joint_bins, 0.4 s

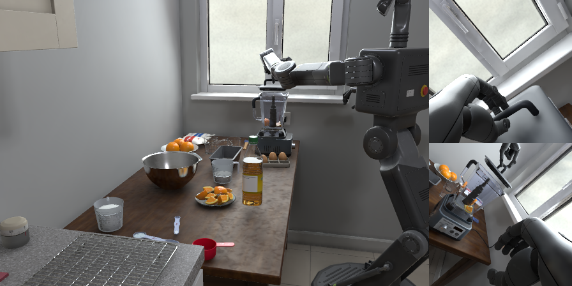R joints -20 55 15 139 41 -47 11, 387 -290 297, 46 4 -89, 81 38 44, 31, tips 15 23 124, 21 70 126, 4 70 125, -13 71 121, -27 72 109. L joints 82 5 -58 41 86 -46 -29, 705 -44 418, 27 -33 -91, -58 70 -43, 7, tips 14 -36 124, 24 -58 125, 6 -58 125, -10 -43 56, -22 -42 51. Torso joints 392. Base. Camera -845 1487 653, 78 -57 -26, -59 -81 -1

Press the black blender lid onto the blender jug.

128 128 128 128 128 128 128 83 128 128 128 128 128 128 128 128 128 128 128 128 128 128 128 127 130 128 131 127 128 130 0 128 128 128 128 128 128 128 128 128 128 128 128 128 128 128 128 128 128 128
